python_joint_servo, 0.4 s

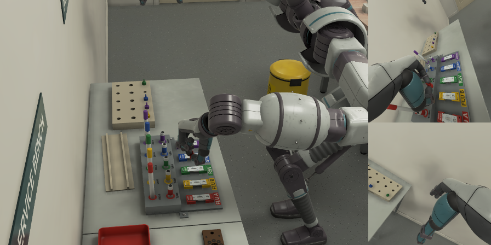R joints 142 52 -74 121 79 -96 66, 658 -160 283, 0 0 -100, 100 0 0, 119, tips 21 -14 152, 30 130 154, 6 130 155. L joints 127 90 -82 92 122 -73 -64, 638 605 107, 15 1 -99, -49 87 -6, 2, tips 24 -41 133, 27 -70 135, 9 -56 79. Torso joints 288. Camera 792 1739 1014, -10 -82 -57, -99 11 1
right.servo_j([2.484, 0.914, -1.283, 2.110, 1.386, -1.681, 1.156])
right.gripper.move(0.119)
right.move_thumb(0.021, -0.014, 0.152)
right.move_index(0.030, 0.130, 0.154)
right.move_middle(0.006, 0.130, 0.155)
left.servo_j([2.217, 1.575, -1.430, 1.604, 2.129, -1.268, -1.115])
left.gripper.move(0.002)
left.move_thumb(0.024, -0.041, 0.133)
left.move_index(0.027, -0.070, 0.135)
left.move_middle(0.009, -0.056, 0.079)
torso.move(0.288)

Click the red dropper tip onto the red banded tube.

right.servo_j([2.483, 0.914, -1.280, 2.112, 1.387, -1.683, 1.156])
left.servo_j([2.322, 1.439, -1.569, 1.300, 2.166, -1.342, -1.287])
left.gripper.move(0.000)
left.move_thumb(0.025, -0.048, 0.130)
left.move_index(0.028, -0.064, 0.131)
